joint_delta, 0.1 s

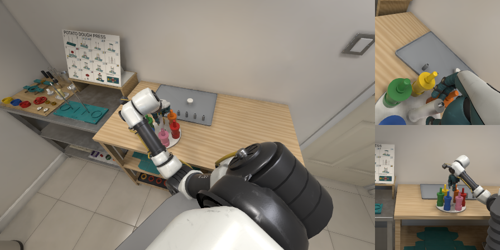R joints 23 -5 105 -34 -101 38, 481 -288 138, -1 0 -100, 61 -79 0, 33, tips 14 22 124, 24 70 125, 7 70 125, -9 40 59, -22 40 53. Torso joints 400. Base. Head -44 50. Camera 52 -56 648, 45 -45 -77, -70 -72 1

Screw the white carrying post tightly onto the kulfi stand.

R457584592730531310499t500502500i499501501m500501500r500500506l500500504 B500500500
